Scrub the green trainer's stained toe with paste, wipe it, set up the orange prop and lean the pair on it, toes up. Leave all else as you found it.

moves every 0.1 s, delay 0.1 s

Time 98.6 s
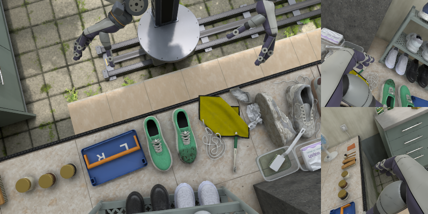C583 R443670312483553417402500520096t515488623i521606624m504606625r487607622l472604602e408611365 L560658317439553441428494569096t515512623i521394624m504394625r487393622l472396602e638673388

hold
Lm500502500
Li498500500m500519499r500511501l500502501
Li496500500m500544485r500542494l502524507
Li495500500m502555462r502563467l506554496
Lm502541456r503551448l507561468
Li498500500m502517469r502523457l505538455
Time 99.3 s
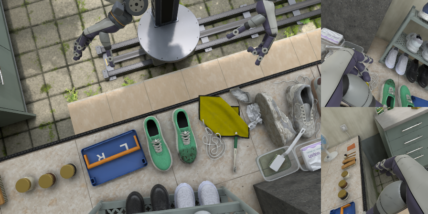C583 R443670312483553417402500520096t515488623i521606624m504606625r487607622l472604602e408611365 L560658317439553441428494569076t515512623i517395624m505448599r488450602l476438605e638673388

Ll501511465
Lm500501494l500500486
Lm500500496r500500498l500499494
Rm500498500 Lr500500498
Ri498500500m500481499r500489501l500498501 Lr500500498
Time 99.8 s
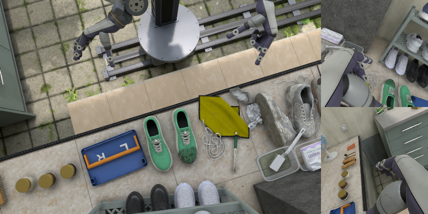C583 R443670312483553417402500520096t515488623i521606624m504606625r487607622l472604602e408611365 L560658317439553441428494569072t515512623i515395624m506456575r490460570l478461561e638673388

Ri496500500m500456485r500458494l502476507 Lr500500498
Ri495500500m502445462r502437467l506446496 Lr500500498
Rm502459456r503450447l507439468
Ri498500500m502483469r502477457l505462455 Lr500499499
Rl501489465
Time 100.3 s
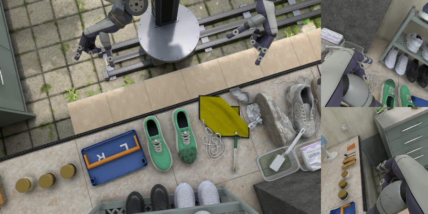C583 R443670312483553417402500520072t515488623i516604624m506545585r490540580l478541586e408611365 L560658317439553441428494569072t515512623i515395624m506456575r490460567l478461560e638673388

Rm500499494l500500486
Rt500501500i500499500m500500496r500501495l500501494 Lt500499500i500501500
R506501499t500512501i500489501m500500497e510492496 L511505500501496499500t500488501i500511501
R516502498t500514501i500488501e526481491 L529513499504489498500t500488501i500512501
R518502498t500515501i500485501e528481490 L542518499506485497500t500487499i500515495
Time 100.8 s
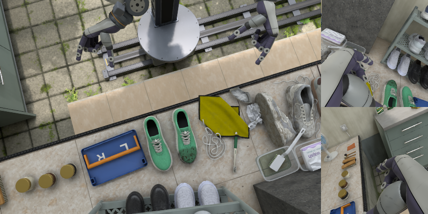C583 R445670311483553417402500520061t515495624i516598625m506544575r490540567l478539560e409610364 L563660317442555440425494566061t515505624i516402625m506456575r490460567l478461560e638673389

R512501500t500513500i500486500 L547520499506484496500t500489493i500514487
R503500500t500513500i500487500 L545519499506484496500t500487486i500514484
Rt500513500i500488500 L542519499506483496500t501489484i501511488
Rt500512500i500488500 L542519498506483495500t501488489i501510495
R500500500t500510500i500495500 L544520498506483496500t501488495i501509499e507499512
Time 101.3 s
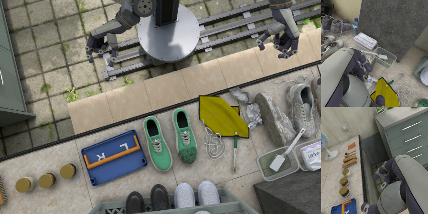C583 R449670311483553417402500520030t515515624i516577625m506544575r490540566l478539560e417605361 L587670316465565432409493541030t516485609i516425608m506456575r490460567l478461560e644675397

Rt500503500i500495500 L545520498506483496500i501505500e508498512
Rt500502500i499497500 L544520498506483496500t501492500i501505500
Rt500502499i500496499l501500499 L543519498506483496500t500500499i501504498m500500499r500500499l501500499
Rt501513497i501487497m500500497r500500498l501500498 L543519498506484496500i500503500
Rt500504499i500495499m500500499r500500499l500500499 L544520497506484496500t500500499i500501500
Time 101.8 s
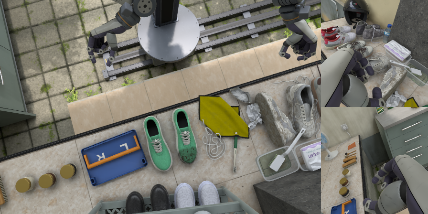C583 R449670311483553417402500520018t515523624i515569625m506544574r490540566l479539560e416605362 L611681315490574433401497511014t517474606i518434607m506456574r490460566l479461560e646675402

Rt501509498i501490498m500500498r500500498l500500498 L545521497506483496500t501497500e501500503
Rt499494502i499507502m500500502r500500501l500500501 L544520497506483496500t500498500i500503499
L544519498506483495500t500493498i501508497m500500498r500500498l500500498
L532515498505488497500t500499500i500499500m500500501r500500501l500500501
L515507499m500500501r500500501l500500501
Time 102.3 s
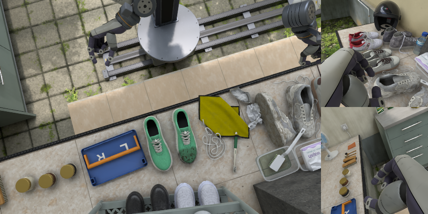C583 R449670311483553417402500520016t515525624i515569625m506544574r490540566l479539559e416605361 L635692314514580442402504482008t517470605i518439606m506456573r490460565l479461558e647676404

hold
L499500501500499499500
hold
L500500499500500500500
hold
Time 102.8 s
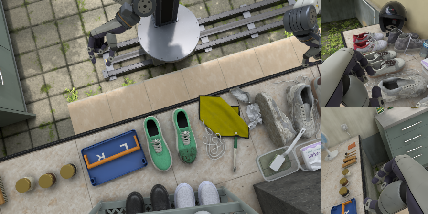C583 R449670311483553417402500520018t515524625i515570626m506544575r490540566l479539560e416605361 L636693314516581444402505479012t517472606i518434607m506456574r490460566l479461560e646676404

L500500500
hold
R499501500500501499500
R497504500501502496500
R495508500502503492500e491504506 L500500500
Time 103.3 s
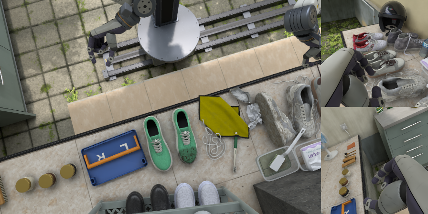C583 R448670311483554417402501521018t515524625i515570626m506544575r490540566l479539560e416605361 L637693314516581443402505480012t517472606i518434607m506456574r490460566l479461560e647676404

R493512501502505488500e488505509
R492516502502507484500e484508511
R493521503503509479500e479512513
R495524503504511474500e476515515
R498526503504513470500e473519516
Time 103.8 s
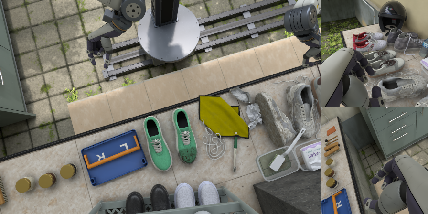C583 R445679312489561422409527533018t515524625i515570626m506544575r490540566l479539560e409609366 L637693314516581443402505480012t517472606i518434607m506456574r490460566l479461560e647677404

R503528504504514466500e471524517
R511529504504516461500e470529518
R519528503504518456500e470535519
R528525501505520452500e472541517
R537519498506521449500e473547515
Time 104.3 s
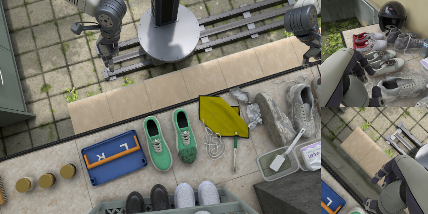C583 R452694314512567426458571557018t515524625i515570626m506544575r490540566l479539560e394622374 L637693314516581443402505480012t517472606i518434607m506456574r490460566l479461560e647677404

R545511495507523446500e477551512
R552501491509524443500e481557508
R555490487511524442500e487562502
R555481482514524441500e494562495
R555472477518523441500e500560489
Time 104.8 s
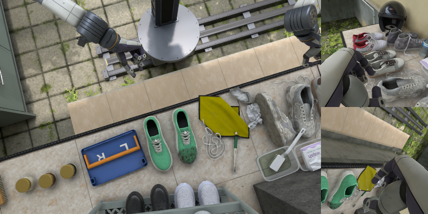C583 R478694310541551425556551565018t515524625i515570626m506544575r490540566l479539560e384649379 L636692314516581443402505480012t517472606i518434607m506456574r490460566l479461560e647676404

R552466473521522441500e509561483
R549463470524520443500e516556476
R545466469528517445500e523553471
R544467468530515449500e531548465
R544474469533512454500
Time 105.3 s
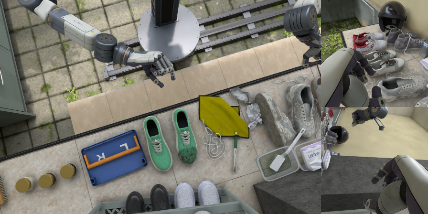C583 R503676295557535426578450536018t515524625i515570626m506544575r490540566l479539560e389678369 L636693314516581444402505480012t517472606i518434607m506456574r490460566l479461560e647677404

R547481472534509459500
R551488476535507465500e546526459
R555495482535505470500e550519459
R558502489534504476500e551511461
R559506496532503482500e550502464
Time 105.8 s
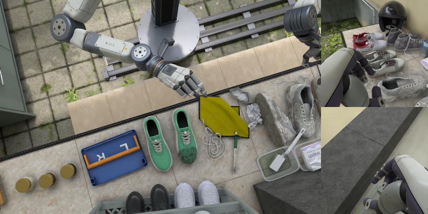C583 R530670283570538440531407478018t515524625i515570626m506544575r490540566l479539560e411693349 L636693314516581444402505480012t517472606i518434607m506456574r490460566l479461560e647677404

R559509503530502488500e550495467
R557512510527502492500e548490470
R552514514524503496500e546486474
R547515516522503500500e543484478
R540515517518503502500e539482482
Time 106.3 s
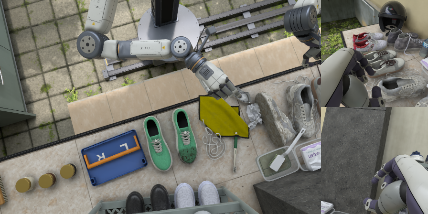C583 R559676288575551458514426434018t515524625i515570626m506544575r490540566l479539560e437691332 L637693314516581444402505480012t517472606i518434607m506456574r490460566l479461560e647677404

R534514518515503503500e534482485
R527513517512503504500e529484489
R521511515509502504500e525485492
R515509512507502504500e519487494
R510507509505502503500e515490496
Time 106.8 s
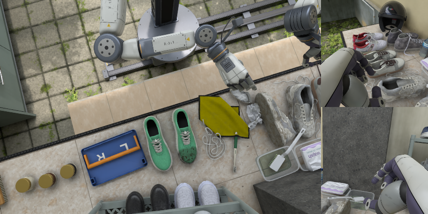C583 R574683297570564468514444418018t515524625i515570626m506544575r490540566l479539560e454683326 L637693314516581443402505480012t517472606i518434607m506456574r490460566l479461560e647676404

R507505505503502502500e510492497
R503502502e505497499
R501500501500500501500
hold
hold
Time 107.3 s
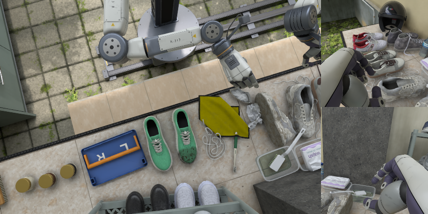C583 R576685299568567469514447416018t515524625i515570626m506544575r490540566l479539560e458680325 L636693314516581443402505480012t517472606i518434607m506456574r490460566l479461560e647676404

B500500499
B500499491
B500497475
B500496457
B500494444
B501493436
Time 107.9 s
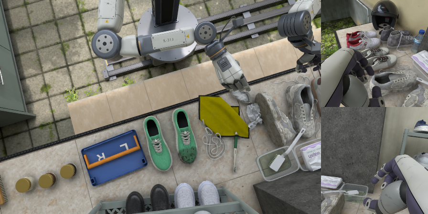C583 R566685295565567465508447415018t515524625i515570626m506544575r490540566l479539560e450680328 L627693306512581442401505486012t517472606i518434607m506456574r490460566l479461560e643676395

B501493434
B501494436
B501495446
B501496459
B501497477
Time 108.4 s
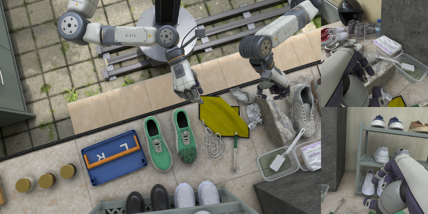C583 R527685285556567451489447416018t515524625i515570626m506544575r490540566l479539560e422680344 L589693282499581441401505509012t517472606i518434607m506456574r490460566l479461560e626676364

hold
hold
hold
hold
hold
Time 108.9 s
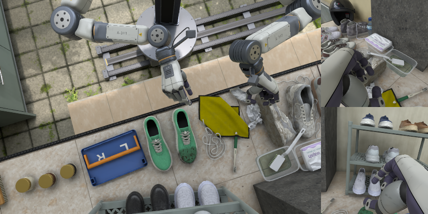C583 R521685284554567449485447416018t515524625i515570626m506544575r490540566l479539560e418680347 L583693279496581441401505513012t517472606i518434607m506456574r490460566l479461560e622676360

hold
R500503500e500503500 L500503500e500503500
R501510500e500510500 L501510500e500510500
R500518500e500518500 L500518500e500518500
R500524500e500523500 L500524500e500523500
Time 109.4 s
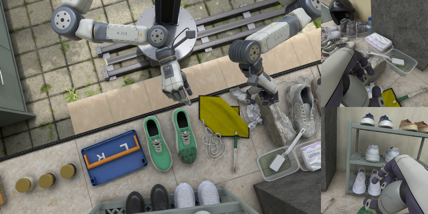C583 R521687284553567448485447416018t515524625i515570626m506544575r490540566l479539560e418681347 L583694279496581441401505513012t517472606i518434607m506456574r490460566l479461560e622678360

R500528500e500527501 L500528500e500525501
R500527500e500526501 L500527500e500524501
R500523500e500523501 L500523500e500522500
R500521500e500521500 L500521500e500521500
R500521500e500521500 L500520500e500521500
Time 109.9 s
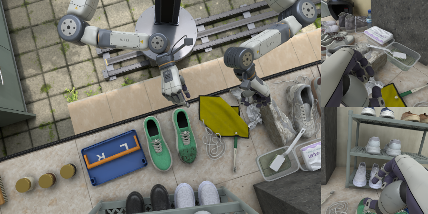C583 R521700284554567448485447416018t515524625i515570626m506544575r490540566l479539560e418694348 L583708279496581441401505513012t517472606i518434607m506456574r490460566l479461560e622690360

R500520500e500520500 L500519500e500520500
R500518500e500519500 L500518500e500519499
R500520500e500520500 L500520500e500521500
R500520500e500520500 L500520500e500520500
R500518500e500518500 L500518500e500519499
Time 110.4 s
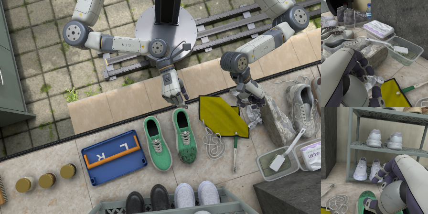C583 R521710284554567448485447416018t515524625i515570626m506544575r490540566l479539560e418704348 L583718279496581441401505513012t517472606i518434607m506456574r490460566l479461560e622701360

R500512500e500514498 L500512500e500515498
L500505500e500508499
hold
hold
hold
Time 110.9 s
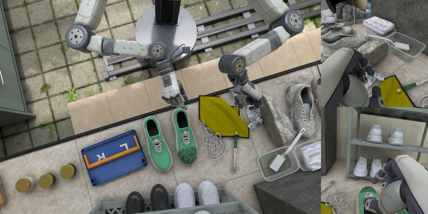C583 R521715284554567448485447416018t515524625i515570626m506544575r490540566l479539560e418710347 L583723278496581441401505513012t517472606i518434607m506456574r490460566l479461560e622707360

hold
R512507496495492506500 L501515482504499500500
R524512492489484512500 L501529465507499501500
R531516489487481515500 L501538455508498501500
R532518489487481515500e514493493 L501538455508498501500
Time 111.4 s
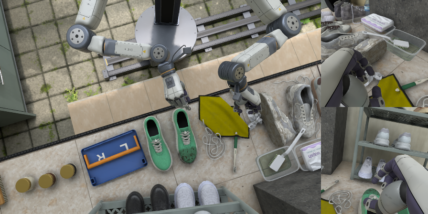C583 R525718283554568449498441419018t515524625i515570626m506544575r490540566l479539560e419710347 L583728272496584445401504513012t517472606i518434607m506456574r490460566l479461560e618709357

R535522490487481515500e519495492 L501536456508498500500
R537527489487481514500e525500492 L501535457508499500500
R538534488489484512500e532509493 L501535456508499500500
R536538488492488509500e536516495 L501533458507498501500
R536540489494490508500 L500522473505499501500
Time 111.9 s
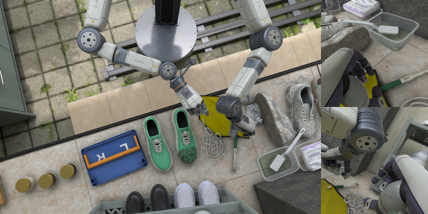C583 R543730277552570451538430440018t515524625i515570626m506544575r490540566l479539560e431709343 L584748250497591459401501510012t517472606i518434607m506456574r490460566l479461560e600711345

R534538490494491507500
R524526494496494504500 L501500499
R510511498498498501500
hold
hold
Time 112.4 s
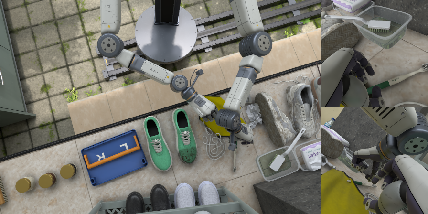C583 R557745273551571452552429451018t515524625i515570626m506544575r490540566l479539560e446718343 L584754243496593463400499509012t517472606i518434607m506456574r490460566l479461560e591711341

hold
hold
hold
R501500500 L500500500
hold
hold
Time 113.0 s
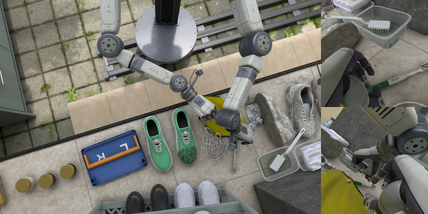C583 R557745273552571451551429451018t515524625i515570626m506544575r490540566l479539560e446718343 L584754243496593463400500509012t517472606i518434607m506456574r490460566l479461560e591711341

hold
R506509497 L500510496
R512519494 L499520492
R513524493 L499524492
R509521494 L500521494
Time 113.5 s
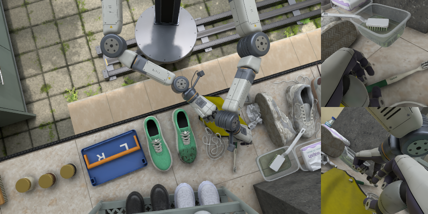C583 R559749272552571452551429451018t515524625i515570626m506544575r490540566l479539560e450721344 L584757242496593463400499509012t517472606i518434607m506456574r490460566l479461560e589712340

R504516498 L500515497
R501514500 L499511499
R500509500 L500506500
hold
Rt500495501
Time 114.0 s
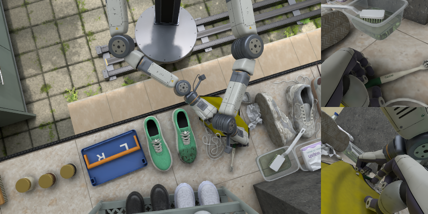C583 R562757270552570451551429451014t515528624i515570626m506544575r490540566l479539560e455729348 L584764240496593463400500509012t517472606i518434607m506456574r490460566l479461560e585714340

hold
Rt501493501
Rt501492501 Lt500495500i500505500
Rt501491501 L500502499
Li500505500
Rt501490501 Li500505500
Lt500504500i501505500
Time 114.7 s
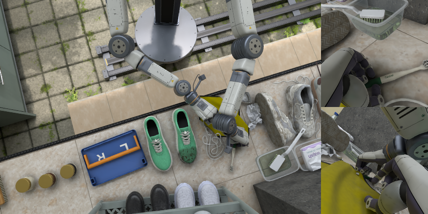C583 R562757270552570451551429451014t515527624i515570626m506544575r490540566l479539560e455729348 L584764240496593463400500509006t517468606i518438608m506456574r490460566l479461560e585714340

Rt501489501 Lt500504500i501505500
Li501505500
Rt501489502 Li500505500
Rt501488502 Li500505500
Lt500499500i500501499
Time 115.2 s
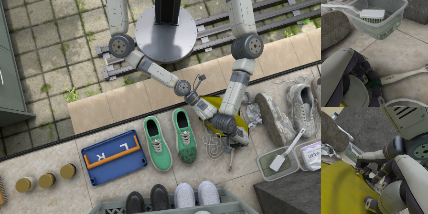C583 R562757270552570451551429452015t515526623i515570626m506544575r490540566l479539560e455729348 L584764240496593463400500509006t517471606i519445608m506456574r490460566l479461560e585714340

Rt501487502 Lt501496499i501503498m500500499r500500499l500500499
Lt501493498i501505497m500500497r500500497l500500497
Lt501493498i501506497l501500497
Rt501487501 Lt500494497i501507496m500500497r500500497
Rt501486501 Lt500494497i502509496m500500497r500500497l501499498
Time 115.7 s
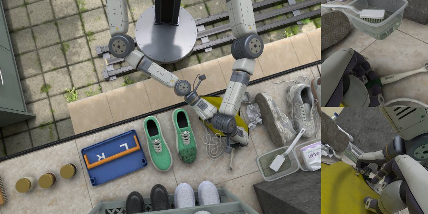C583 R562756270552570451551429452016t515525624i515570626m506544575r490540566l479539560e455728348 L584764240496593463400500509002t518468607i519445609m506456572r490460564l479461557e585715340

Lm500500497l501499498
Lm500500497r500500497l500500498
Lt500494497i500510495m500500497l500500498
Rt501486501 Lm500500497r500499497l500500498
Rt501485501
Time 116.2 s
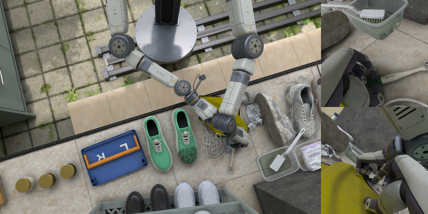C583 R562756270552570451551429452016t515525624i515570626m506544575r490540566l479539560e455728348 L584764240496593463400500509002t519467607i520445609m506456567r490460560l479460554e585715340

Lm500500497r500499498l500499498
hold
Rt500485501
Lm500499499r500499499l500499499
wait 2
Lr499499499
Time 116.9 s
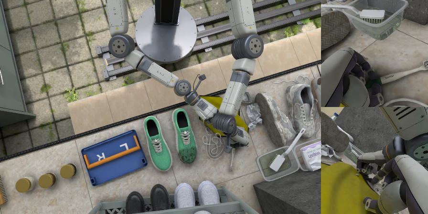C583 R562756270552570451551429452017t515524624i515570626m506544575r490540566l479539560e455728348 L584764240496593463400500509002t518467607i518445610m506455562r490458556l478458551e585715340

Rt500485501
Rt500484501
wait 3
R499506502t501481500i500503500
R500506504t501480500 L500501499499500500500
R500506505t501480500 L499497494495500500500
R500506506t501480501 L499493488491500501500r500499500
R500506506 L499489485490500501500t500496498i502508496
